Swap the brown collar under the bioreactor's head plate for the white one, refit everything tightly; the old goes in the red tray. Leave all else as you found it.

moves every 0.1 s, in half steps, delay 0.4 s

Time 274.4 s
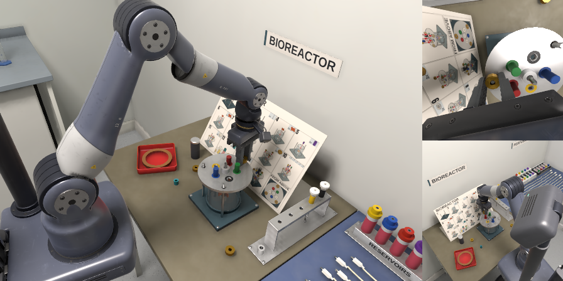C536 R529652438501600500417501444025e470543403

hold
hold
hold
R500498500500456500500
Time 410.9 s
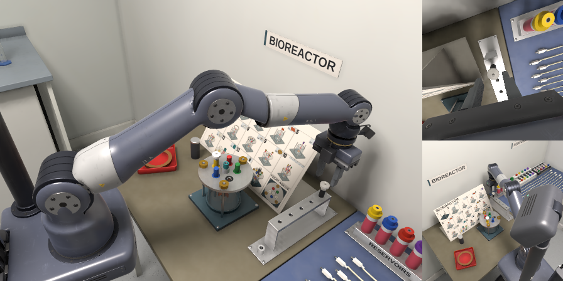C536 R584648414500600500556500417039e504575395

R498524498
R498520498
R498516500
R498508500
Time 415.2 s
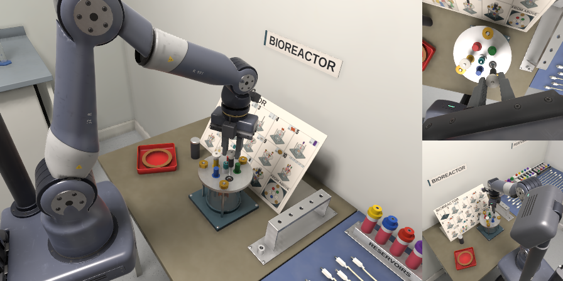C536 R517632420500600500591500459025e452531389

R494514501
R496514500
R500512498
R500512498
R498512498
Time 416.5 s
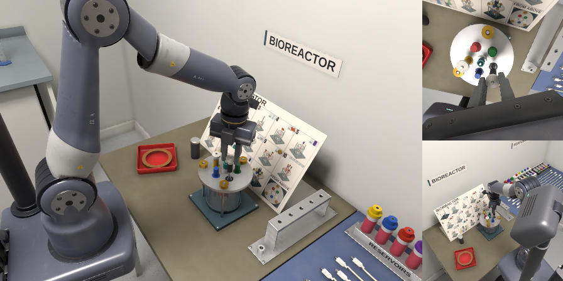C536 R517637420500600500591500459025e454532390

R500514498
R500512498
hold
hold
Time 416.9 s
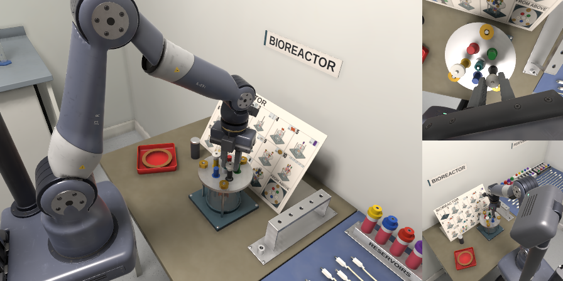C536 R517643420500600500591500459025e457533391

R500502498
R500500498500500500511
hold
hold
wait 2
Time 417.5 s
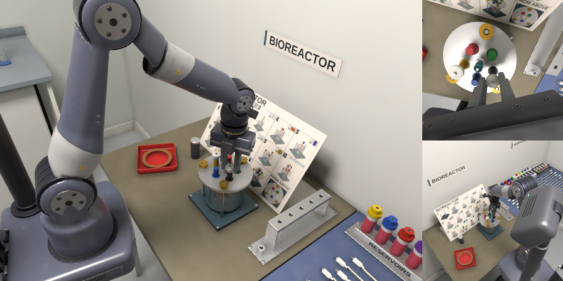C536 R517644420500600500591500459025e458534392

hold
R498474500
R496452504500502500518
R486458532500508500500
R473480563500514500500
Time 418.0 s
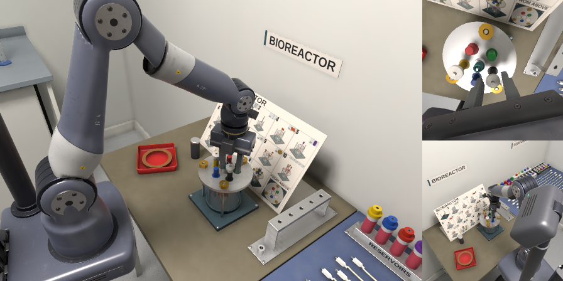C536 R517645420500600500591500459036e458534392

R463494585500518500500
R462500591500518500500
R460506593500518500500
R459510595500520500500
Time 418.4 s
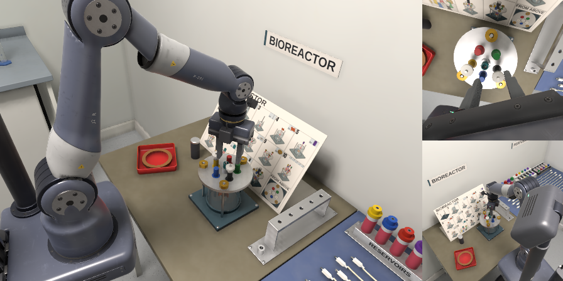C536 R515637425500600500590500455050e454532391

R459514595500520500500
R460518593502518500500
R462526589502518500500
R462532587502518500500
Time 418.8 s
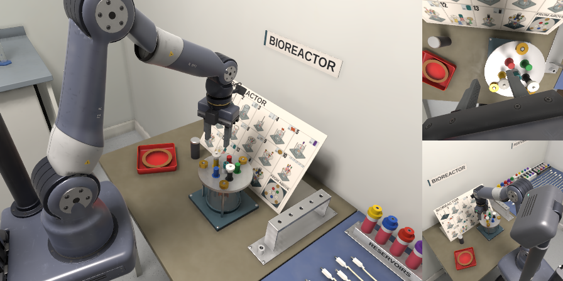C536 R507638446500600500583500443054e453533399

R463540585500518502500
R465550580500518502500
R472562570502518500500
R474574557502518500500
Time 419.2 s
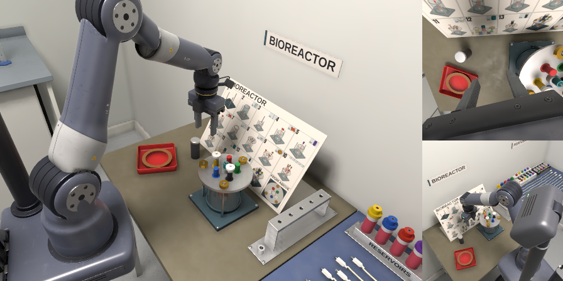C536 R498644469501600500572499431054e454539413

R484570536502518500500
R492558515502516500500
R496532502502510500500
hold
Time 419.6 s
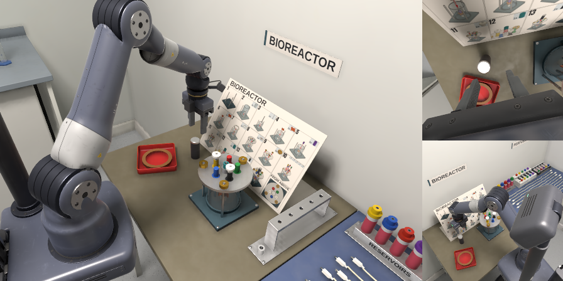C536 R492655484500600500564500423054e456546424

hold
hold
hold
R502522496
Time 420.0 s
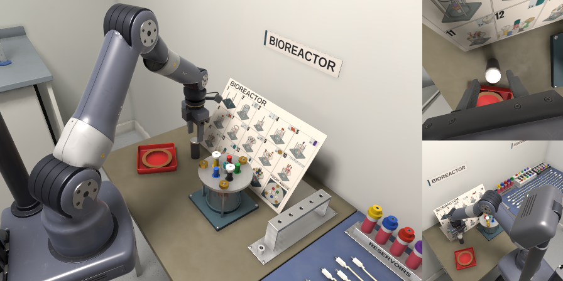C536 R490665487500600500556500417054e458552432

R502544496
R500540496
R500520498
R500508498
hold
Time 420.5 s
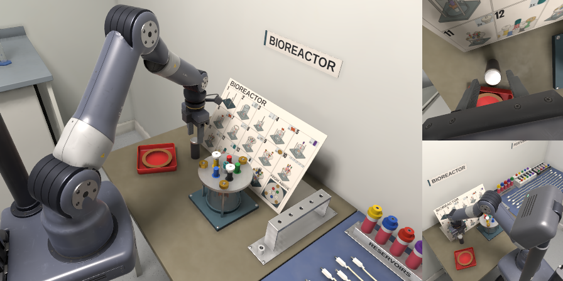C536 R491669487500600500556500417054e458553432

hold
R500498498500500500460
R500498498500500500460
R500498498500500500460
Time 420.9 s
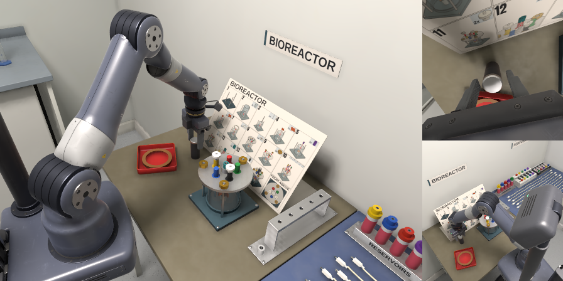C536 R491673487500600500556500417054e460556435

R498498498500500500460
R498498496500500500464
hold
R500498498
hold
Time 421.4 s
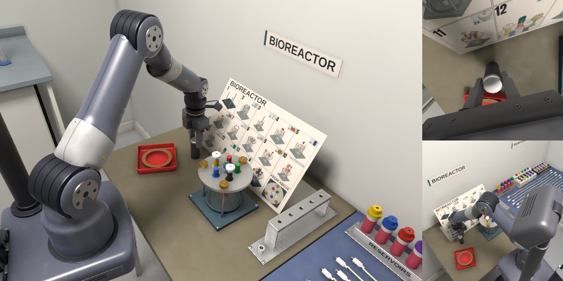C536 R491673487500600500556500417035e460556435

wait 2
R500488498
R500472498
R502444496
R503420492
R506406481
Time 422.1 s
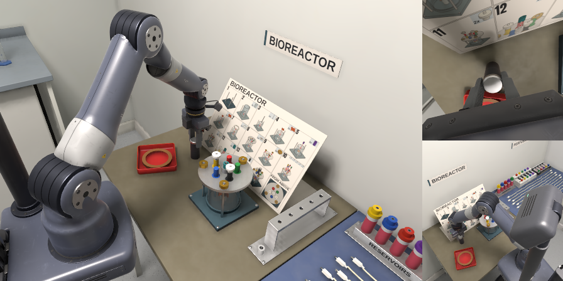C536 R491673487500600500556500417035e460556435

R511402471
R516402460
R520408449
R527416437
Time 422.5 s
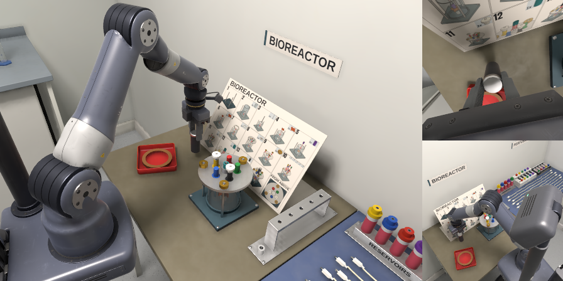C536 R491660486500600500556500417035e456548427

R530426428
R533436420
R536446413
R540454409
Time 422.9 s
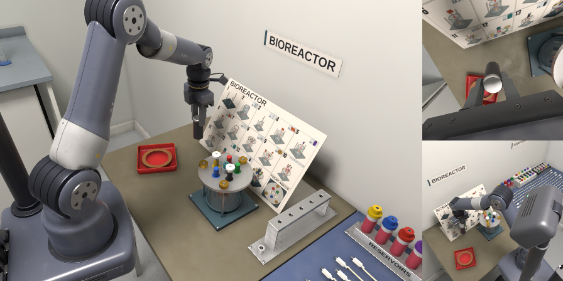C536 R494642479500600500556500417035e453541418

R539462405
R539474405
R539482405
R540492407
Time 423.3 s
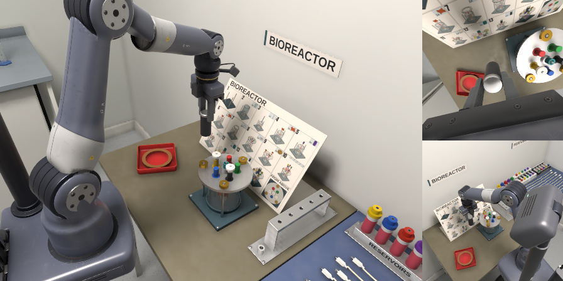C536 R501628462500600500556500417035e450534405

R537502415
R524520443
R511532473
R503524492
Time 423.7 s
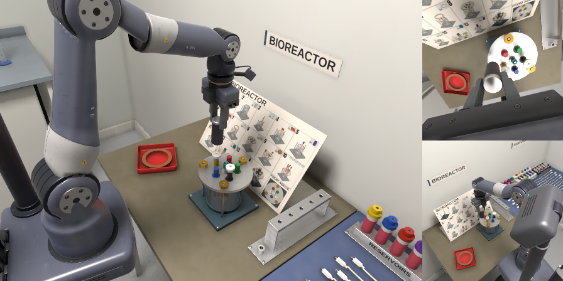C536 R510622441500600500556500417035e448531394

R500508498
hold
hold
R498506500
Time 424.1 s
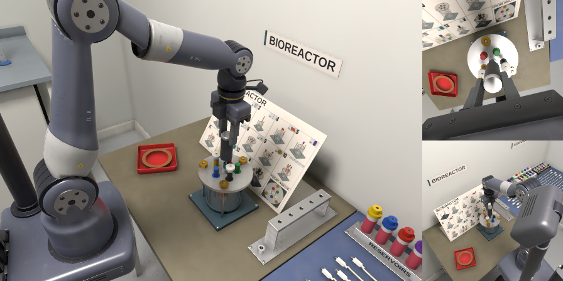C536 R515626428500600500556500417035e449531391

R498516502
R498536502
R500550500
R500542498
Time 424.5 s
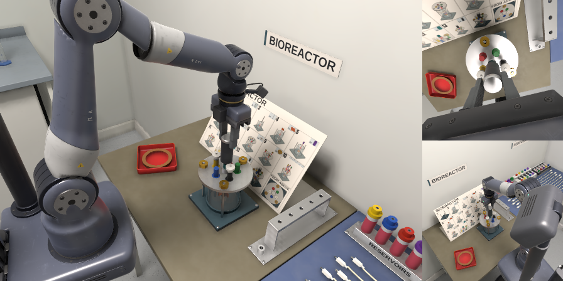C536 R515628428500600500556500417035e450531391

R500524498
R498514498
R498514498
R498518498
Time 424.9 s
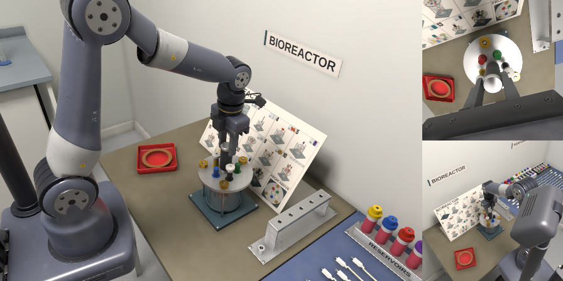C536 R515636429500600500556500417035e454532393

R500526498
R500534498
R500540498
hold
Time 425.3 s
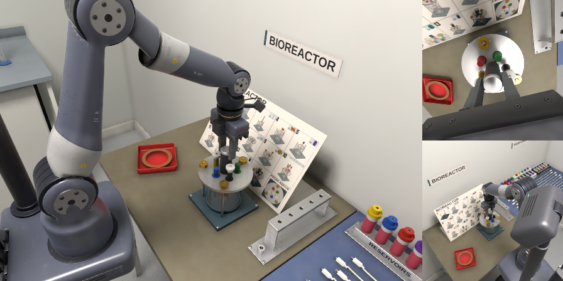C536 R515638429500600500556500417035e455533394

R498538498
hold
hold
R498516498
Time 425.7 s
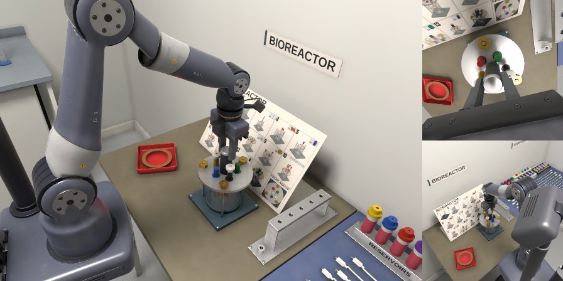C536 R515638429501600500556500417035e455533394

R498498498
R498494498
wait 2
R498494498500500502515
hold
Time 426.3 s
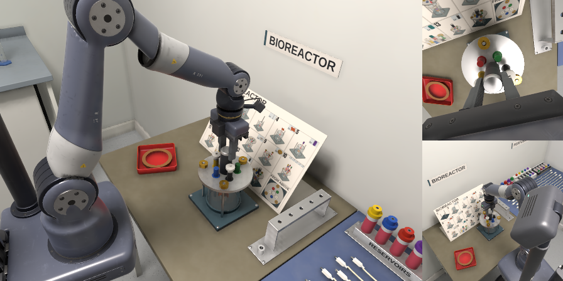C536 R515638429501600500556500417035e454533393

hold
R500498498
hold
hold
R500486498
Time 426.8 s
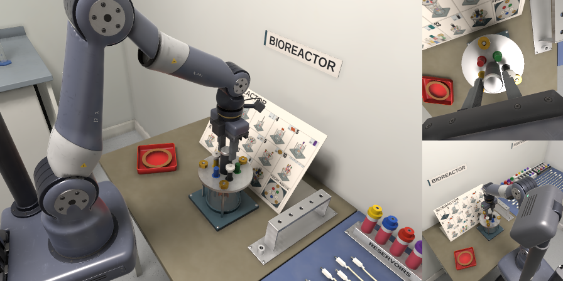C536 R515638429501600500556500417044e454533393

R500462498
R500444498
R500436500
R487438491
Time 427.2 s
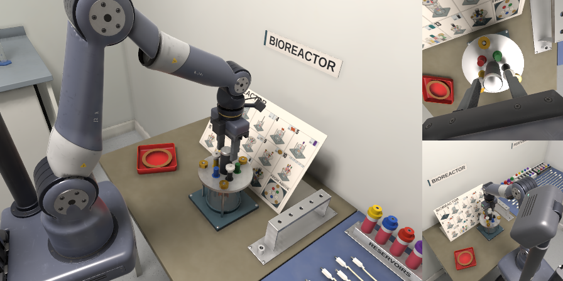C536 R515637429500600500556500417050e454533393

R465446476
R452454465
R454460465
R467472476
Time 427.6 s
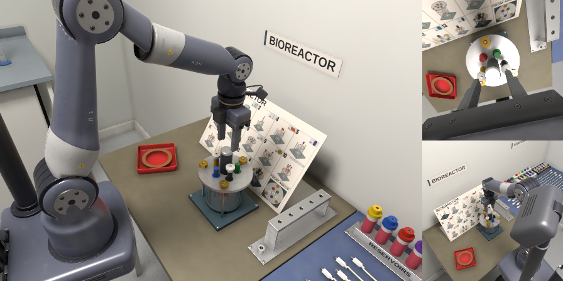C536 R515627429500600500556500417050e450531391

R485488488
hold
hold
hold
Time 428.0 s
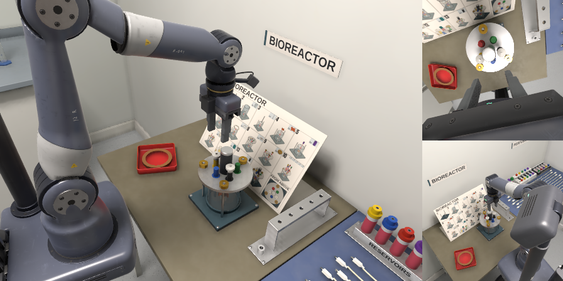C536 R506616422500600500556500417050e436527383

hold
hold
hold
hold
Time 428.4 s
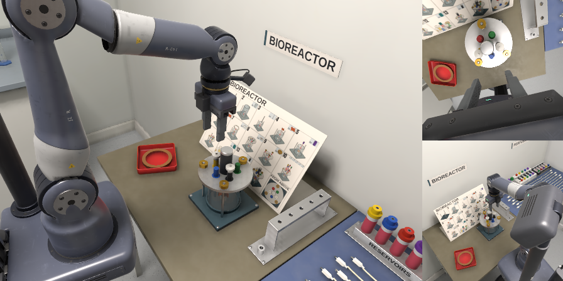C536 R505615422500600500556500417050e436527383

hold
hold
hold
hold
